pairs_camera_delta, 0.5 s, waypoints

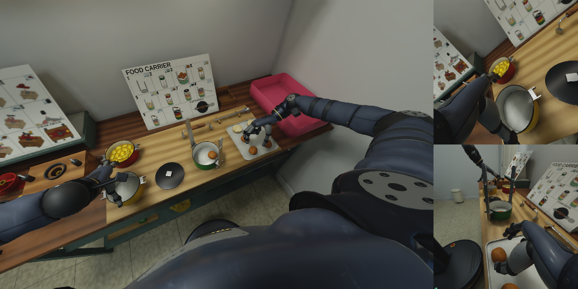R 178 -11 660, -17 90 40, -98 -19 3, 61, tips 14 9 125, 24 85 125, 6 85 125, -10 41 66, -22 39 59. L -355 146 531, 1 57 82, 44 74 -51, 96, tips 15 35 108, 21 -128 109, 4 -129 110, -12 -129 106, -30 -123 86. Head -19 56. Camera 618, 0 -56 -83

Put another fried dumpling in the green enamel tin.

R: position x=-1 y=+19 z=+17 rotation rx=+0.1 ry=-0.2 rz=-0.2 grip=+1 thumb thumb_x=+0 thumb_y=+0 thumb_z=+0 index index_x=+0 index_y=+0 index_z=+0 middle middle_x=+0 middle_y=+0 middle_z=+0 ring ring_x=+0 ring_y=+0 ring_z=+0 little little_x=+0 little_y=+0 little_z=+0 | L: position x=+0 y=+0 z=+0 thumb thumb_x=+0 thumb_y=+0 thumb_z=+1 index index_x=+0 index_y=+0 index_z=+0 middle middle_x=+0 middle_y=+0 middle_z=+0 ring ring_x=+0 ring_y=+0 ring_z=+0 little little_x=+0 little_y=-1 little_z=-2
